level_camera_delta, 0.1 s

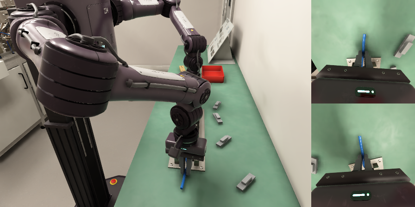R 63 501 454, 0 100 0, -93 0 36, 7. L 144 502 867, -1 100 0, 95 0 -32, 7. Base. Camera 524, -3 49 87, 100 6 0

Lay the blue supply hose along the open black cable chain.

R500502500500500500528 L501501500500500499528 B500500500
